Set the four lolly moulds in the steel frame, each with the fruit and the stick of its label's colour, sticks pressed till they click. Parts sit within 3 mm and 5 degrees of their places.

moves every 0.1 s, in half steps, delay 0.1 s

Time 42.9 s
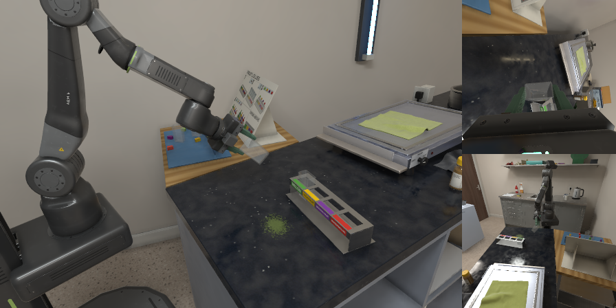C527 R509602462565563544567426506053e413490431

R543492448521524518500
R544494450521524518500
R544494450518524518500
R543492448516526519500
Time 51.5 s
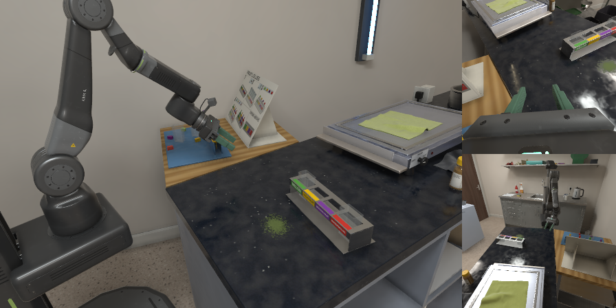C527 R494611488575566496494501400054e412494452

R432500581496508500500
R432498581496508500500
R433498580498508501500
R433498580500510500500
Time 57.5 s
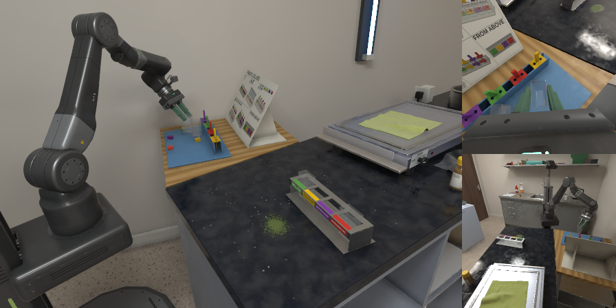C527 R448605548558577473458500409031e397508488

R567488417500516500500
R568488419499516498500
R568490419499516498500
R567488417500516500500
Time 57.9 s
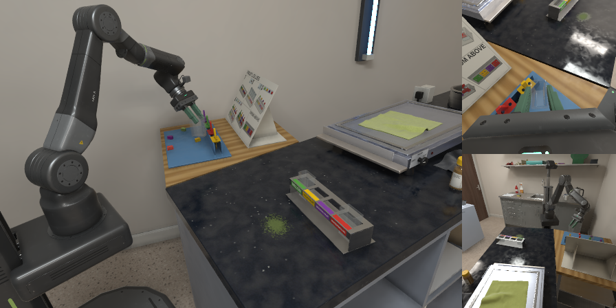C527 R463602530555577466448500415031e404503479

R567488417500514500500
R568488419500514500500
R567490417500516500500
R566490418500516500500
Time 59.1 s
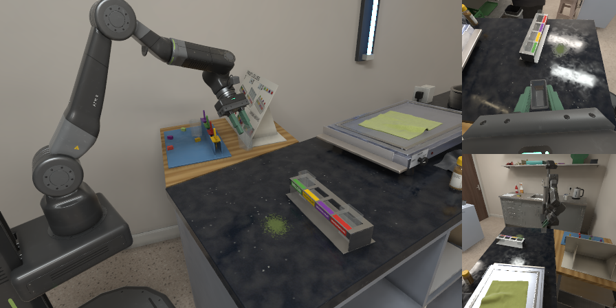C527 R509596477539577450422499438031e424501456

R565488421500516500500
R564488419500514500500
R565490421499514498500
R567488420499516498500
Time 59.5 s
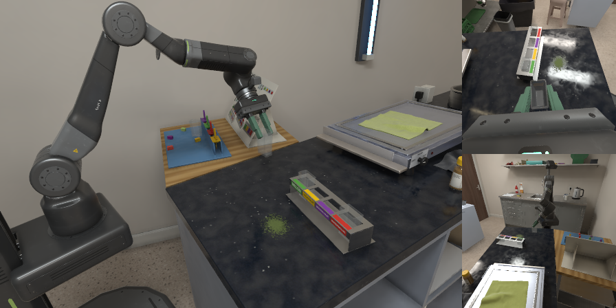C527 R524594459533577446415499448031e433504449

R567488420500516500500
R565488421500514500500
R565490421499514498500
R566494423499514498500
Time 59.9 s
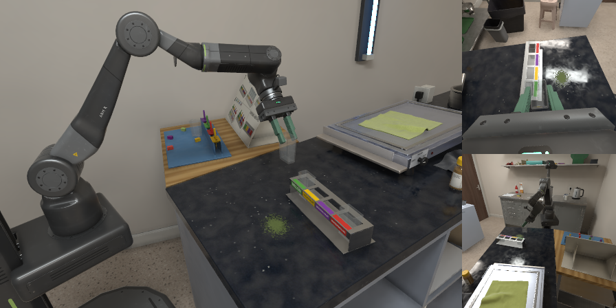C527 R539592442526577442409499458031e443510442

R564504424498510501500
R560514428499508498500
R546528445
R531538464499502498500
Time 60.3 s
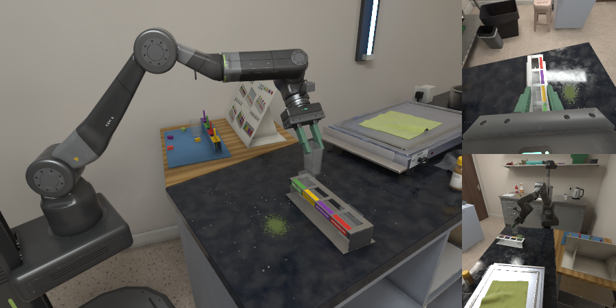C527 R554594425521577440406499466031e454520436

R513538482
R504528495
R498512501
hold
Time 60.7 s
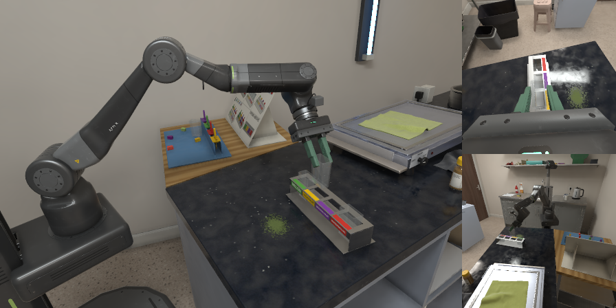C527 R557602422521577440406499466031e459525434

hold
R497498499
hold
hold
R496498502
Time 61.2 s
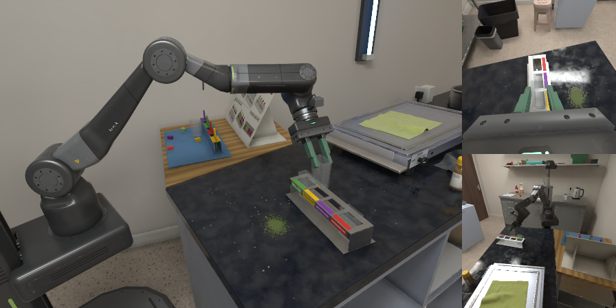C527 R557602422521577440406499466031e459525434

R495496503
R495496503
hold
hold
R499516503
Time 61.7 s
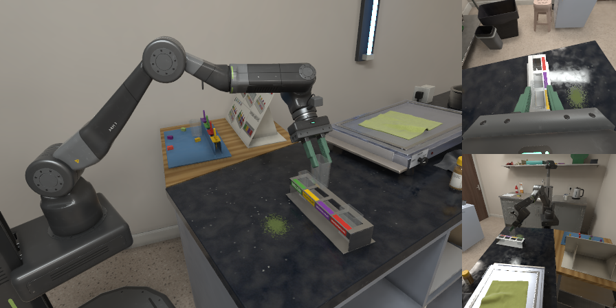C527 R557602422521577440406499466031e459525434

R500532504
R500534504
R496526502
R496522500
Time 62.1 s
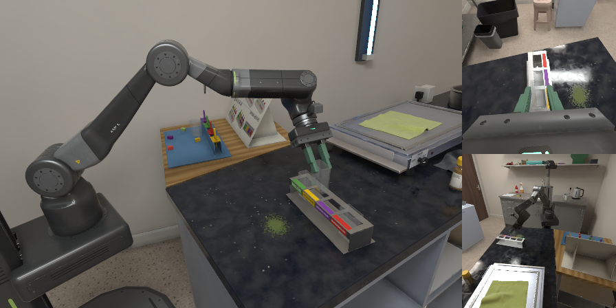C527 R557608423521577440406499466031e460528435

R497524499
R498538501
R498550501
R497546499
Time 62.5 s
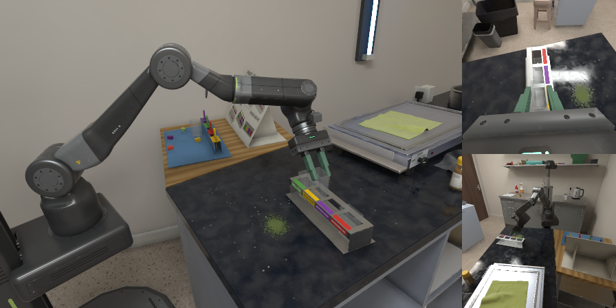C527 R557614423521577440406499466031e462530435

R497534499500500500515
R496522500
R496512502
hold
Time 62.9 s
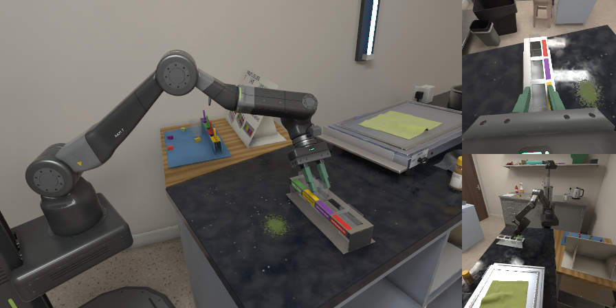C527 R557623423521577439406499466045e465534435

R498500501
hold
hold
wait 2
R497472499
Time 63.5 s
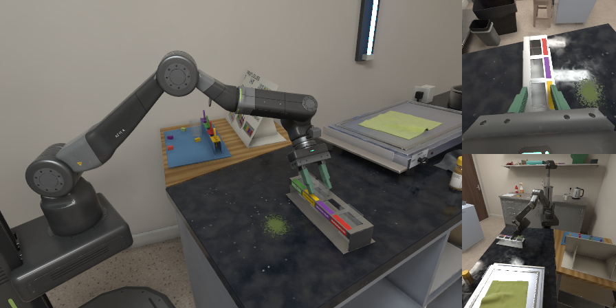C527 R557624423521577439406499466046e465534435

R496448502500500500508
R487444514
R475458529500498500500
R459470555500496500500
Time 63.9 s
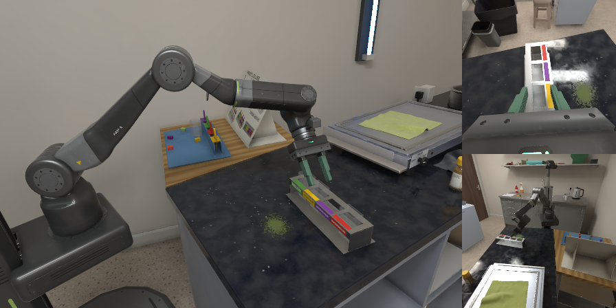C527 R556616424521577440406499466047e462530436

R443482577500496500500
R435490588498492501500
R434492589498490501500
R434494591500488500500
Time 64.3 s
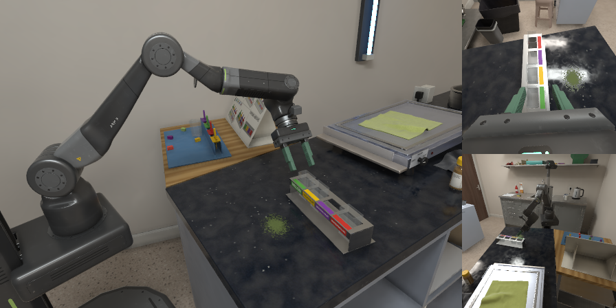C527 R545612439523577440408498462054e455522443

R436494590500486500500
R435492588500486500500
R434492589500486500500
R434494591500486500500
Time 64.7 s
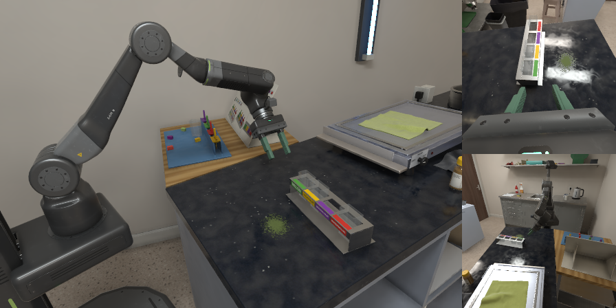C527 R531610459530576443412499452054e445515452

R436494590500486500500
R436494590500486500500
R436494590500486500500
R435494588500486500500
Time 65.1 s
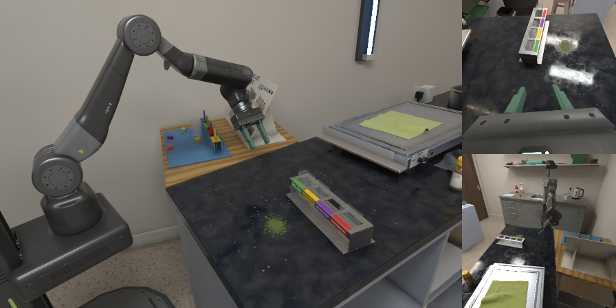C527 R517609479536576446418499443054e436512461

R435494588500486500500
R436494590502486499500
R436494590502484499500
R436494590500484500500
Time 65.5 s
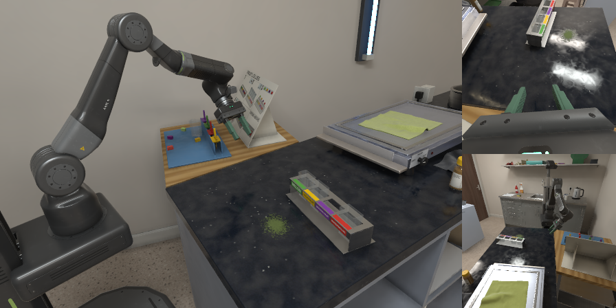C527 R503608499543576450425499434054e428510470

R436494590500486500500
R438494589500486500500
R437494587500486500500
R435494588500486500500
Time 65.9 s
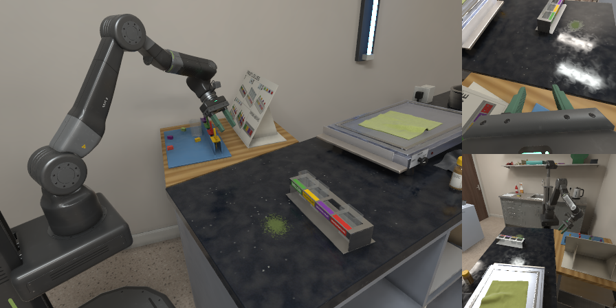C527 R489607520548575455433499426054e420511479

R435494588500486500500
R436494590500486500500
R438494589502484499500
R437494587502484499500
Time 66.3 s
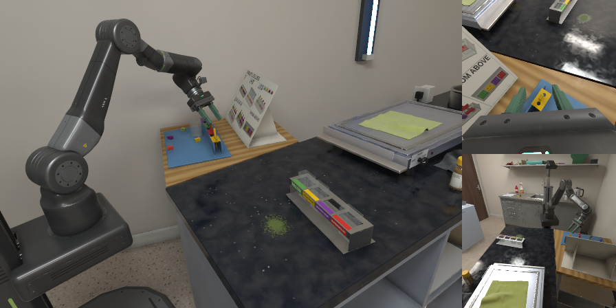C527 R475606540553575461441499419054e413514488

R437492587500486500500
R435494588500486500500
R435496588502486499500
R437496587502488499500
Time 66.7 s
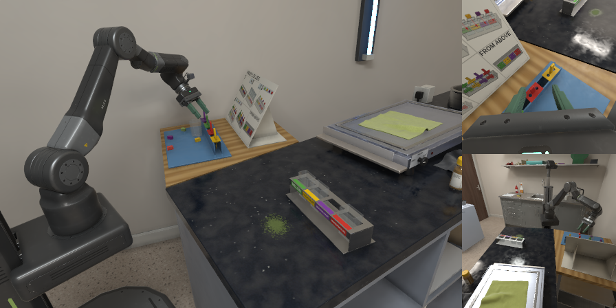C527 R461605560557575467451499413054e405519498

R440498583500492500500
R448508570500494500500
R461516554
R476522533
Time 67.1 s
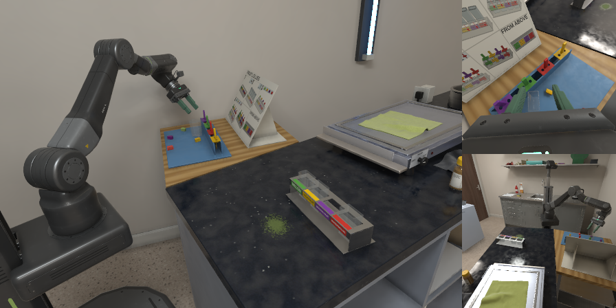C527 R448606578560575471457499410054e399529508

R489524513
R495514503
hold
hold
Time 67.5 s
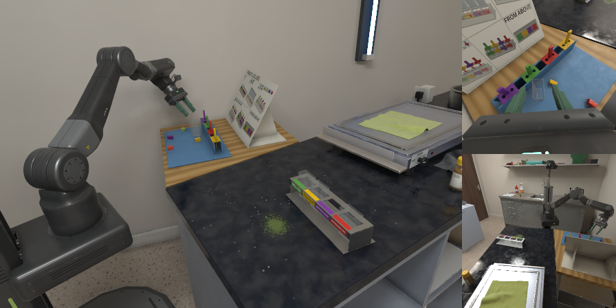C527 R444610583560575471457500410054e398534512

hold
hold
hold
R503498494
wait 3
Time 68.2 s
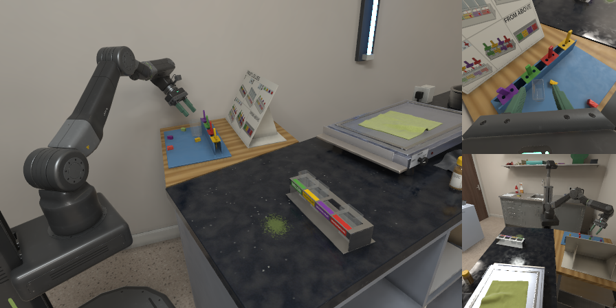C527 R445610583560575471457500410054e398534512

R514516493499498498500
R529536487
R525546487
R513544491
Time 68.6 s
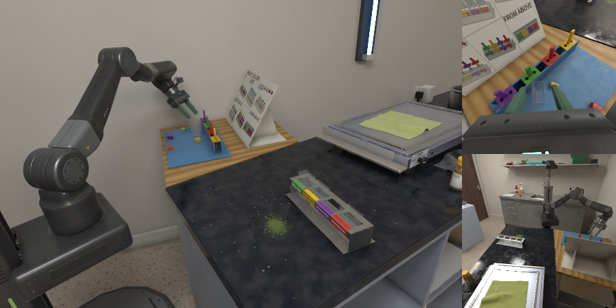C527 R448614582561574472458500409054e400535512

R506534495
R503522496
R499510498
R499502498
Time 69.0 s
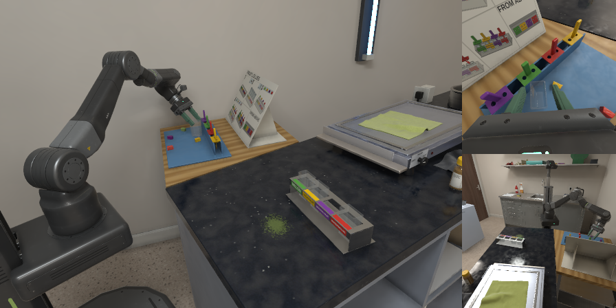C527 R450622581561574472458500409054e401538513

hold
R500498496502500499460
R501498497502500499460
R499496498500500500460
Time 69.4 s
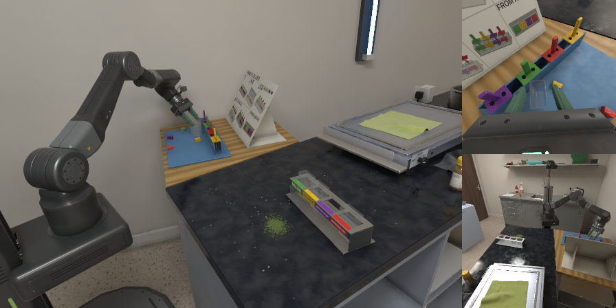C527 R450623581561574472458500409054e401538513

hold
R499498498500500500460
R501498497500500500490
R501498497500500500490
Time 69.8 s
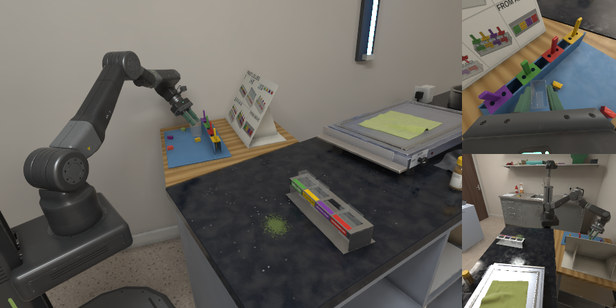C527 R450623581561574472458500409031e401539514

R501498497500500500490
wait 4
R498464496
R498428496
R498404496
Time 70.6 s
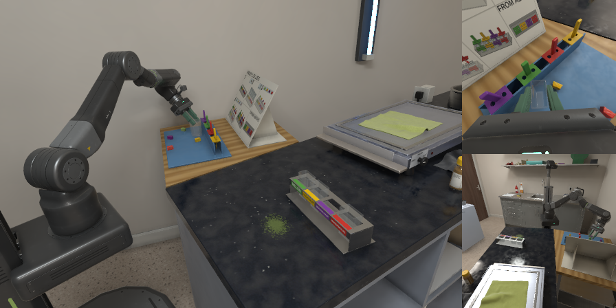C527 R450620581561574471458500409031e401537513

R502396495500502500500
R509392486500506500500
R517400471500508500500
R533420447500508500500
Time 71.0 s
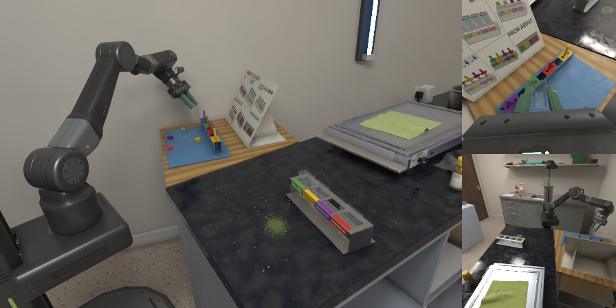C527 R450598580560574471456500410031e400529508

R546444424500510500500
R555468411500512500500
R558484409500512500500
R559494406500512500500
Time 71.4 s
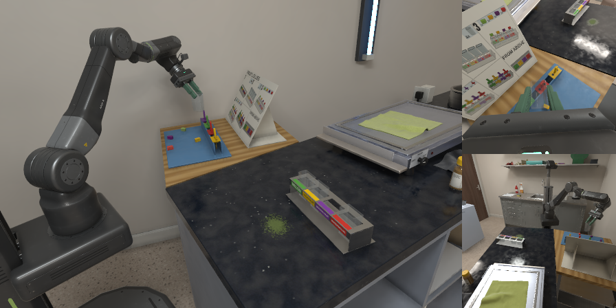C527 R460585565558574466450500413031e403518497

R559498406500512500500
R559500406500512500500
R559502406500512500500
R559502406500512500500
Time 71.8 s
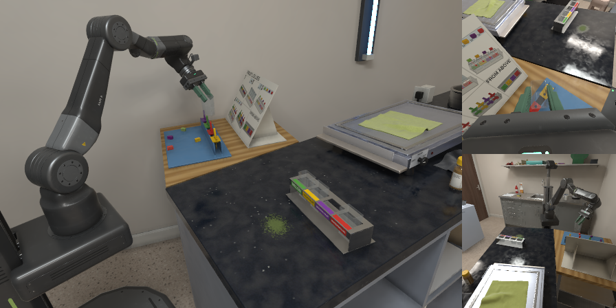C527 R473585545555574461442500418031e409510485

R557500407500512500500
R557500407500514500500
R557502407500512500500
R559502406498512501500
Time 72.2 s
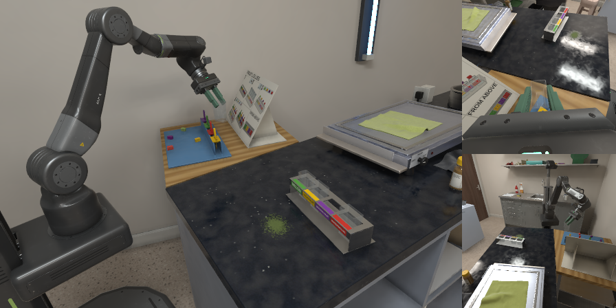C527 R486586525550575456435500424031e414505475

R557500407500512500500
R558500409500512500500
R558500409499512498500
R557502407499512498500
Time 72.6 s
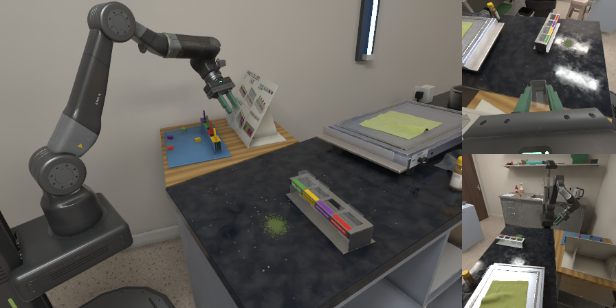C527 R500586504546575452428499431031e419503466

R557500407500512500500
R557500407500512500500
R558502409500512500500
R557502410500512500500
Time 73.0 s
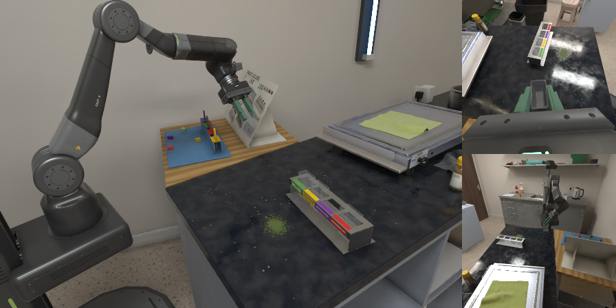C527 R513587484541575448422499438031e426503458

R557500410500512500500
R557500410499512498500
R558500409499512498500
R557502410498512501500
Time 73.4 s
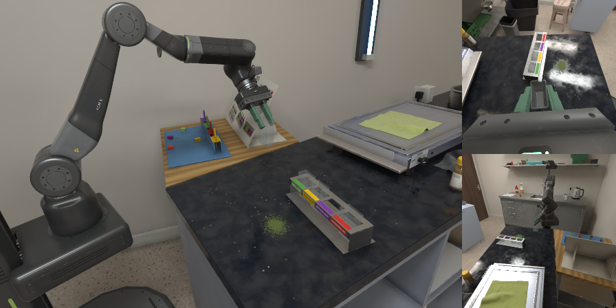C527 R526588464536575444416499445031e433505450

R557500410500512500500
R557500410499510498500
R556500408499510498500
R557502410500512500500
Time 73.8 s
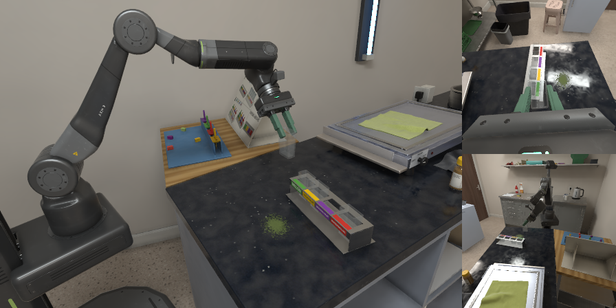C527 R540588444530575441412499453031e442509443

R557500410500512500500
R557502410499510498500
R556502412499508498500
R551510417499508498500
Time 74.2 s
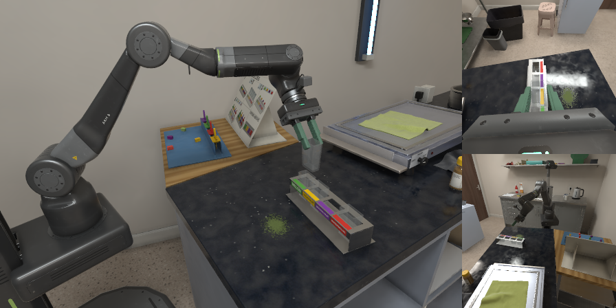C527 R553589423525575438408499461031e452517434

R545520427
R530538453499502498500
R513548477
R502544495
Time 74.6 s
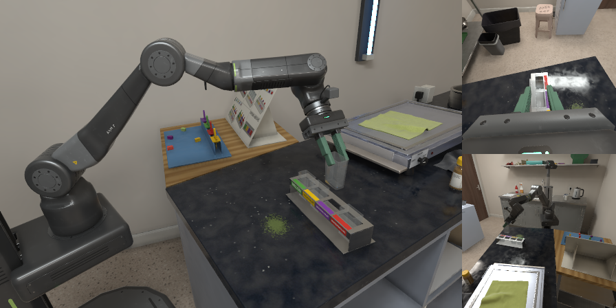C527 R563595408522575437406499465031e460526428

R497530499500500500500
R496514502
hold
hold
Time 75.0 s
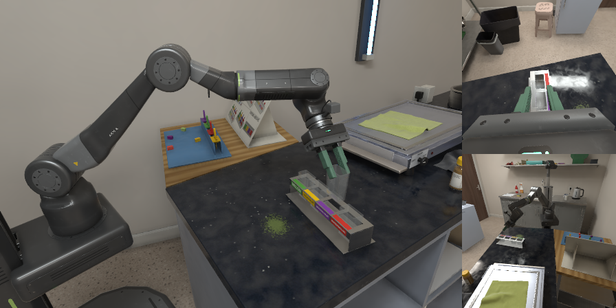C527 R564602407522574437406499465031e462529427

R497498499
hold
hold
R495498503
hold
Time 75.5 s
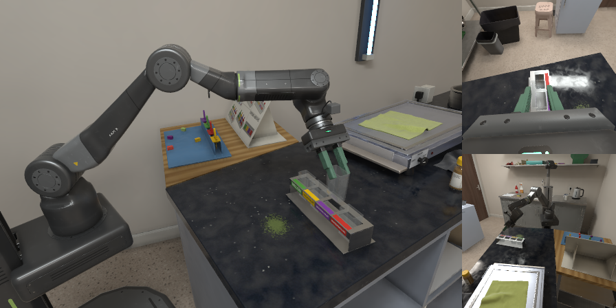C527 R564602407522575437406499465031e462529427

R495496503
hold
hold
hold
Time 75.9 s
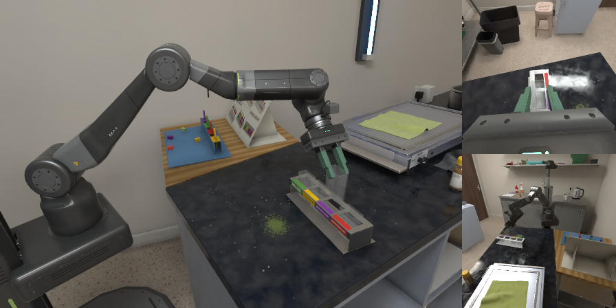C527 R563602407522575437406499465031e462529428

R497514499498502501500
R495528498
R495528498
R496520500
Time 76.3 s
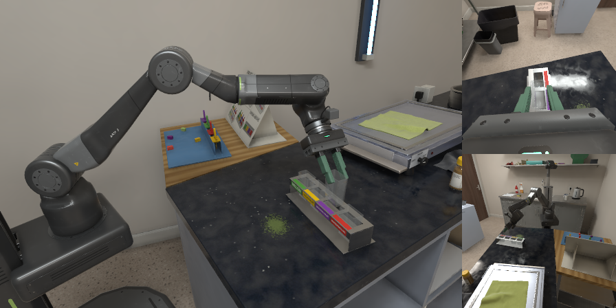C527 R563607407521574436406498466031e463531428

R497522499
R497526499
R497538499
R498548501
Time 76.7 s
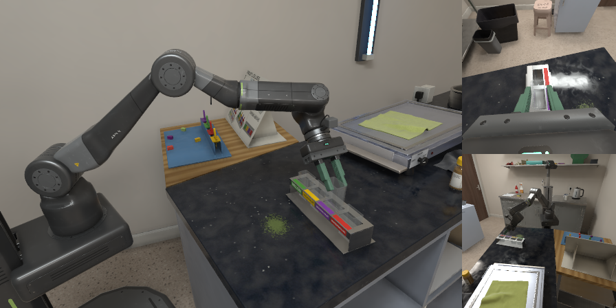C527 R563613407521574436406498466031e464532428

R498546501
R496536502499500498515
R496522500
R496510500500500500500
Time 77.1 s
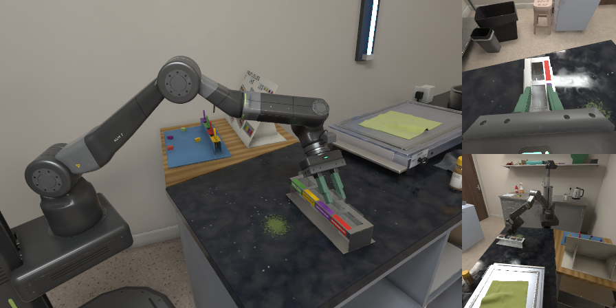C527 R563622407522574436406498466031e467537428

R497504499
hold
hold
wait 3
R498472501
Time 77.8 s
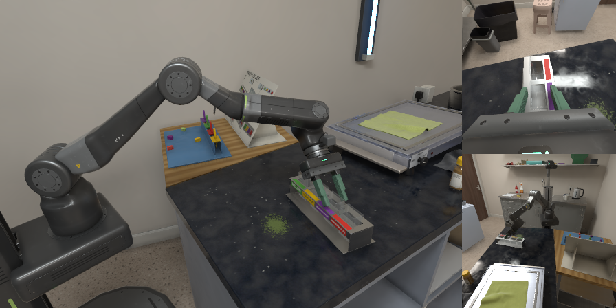C527 R563623407521574436406498466046e467538428

R496450502500500500496
R488446511
R477456525500498500500
R461470550500494500500
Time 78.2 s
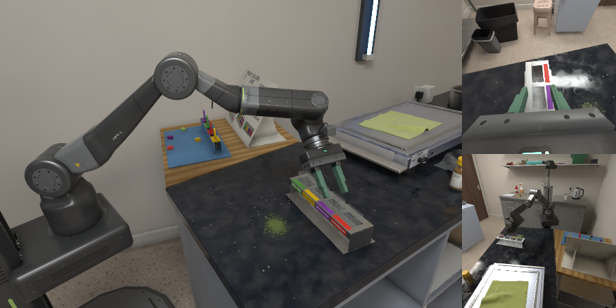C527 R562616408521574436406498466042e465534428

R445482572500490500500
R437490582500484500500
R436492585500480500500
R438494584502474499500
